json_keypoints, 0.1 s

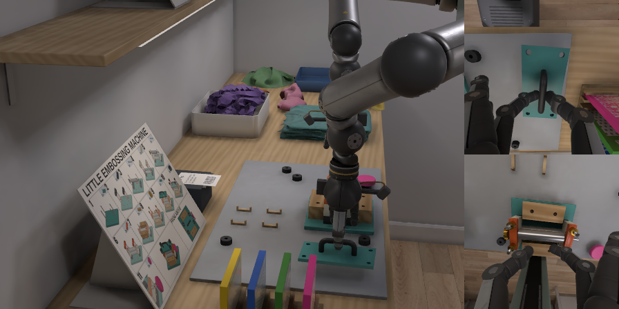R 391 3 157, -1 -1 -100, 20 -98 1, 26, tips 0 -23 145, 23 102 129, 0 21 147, -23 102 129. L 375 294 98, 1 0 -100, 6 100 0, 6, tips 0 14 145, 23 -89 140, 0 -10 146, -23 -89 140. Base. Camera 337 1568 765, 19 -92 -35, -98 -21 -1
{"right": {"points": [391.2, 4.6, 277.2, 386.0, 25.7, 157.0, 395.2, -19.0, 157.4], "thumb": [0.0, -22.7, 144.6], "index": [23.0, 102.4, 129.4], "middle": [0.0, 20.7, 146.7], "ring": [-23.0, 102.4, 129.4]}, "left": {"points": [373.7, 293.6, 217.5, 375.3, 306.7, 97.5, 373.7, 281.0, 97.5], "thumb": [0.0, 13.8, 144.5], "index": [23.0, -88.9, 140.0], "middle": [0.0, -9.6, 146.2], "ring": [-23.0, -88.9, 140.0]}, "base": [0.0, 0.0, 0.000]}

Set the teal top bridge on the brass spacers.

{"right": {"points": [415.9, -39.6, 278.9, 412.5, -18.0, 158.7, 417.6, -63.6, 159.1], "thumb": [0.0, -22.7, 144.5], "index": [23.0, 102.3, 129.5], "middle": [0.0, 20.1, 146.6], "ring": [-23.0, 102.0, 129.8]}, "left": {"points": [371.6, 272.7, 260.4, 375.3, 282.8, 140.5, 369.4, 263.7, 140.4], "thumb": [0.0, -3.4, 136.1], "index": [23.0, -87.2, 140.8], "middle": [0.0, 17.4, 131.2], "ring": [-23.0, -87.2, 140.8]}, "base": [0.1, 0.1, 0.000]}
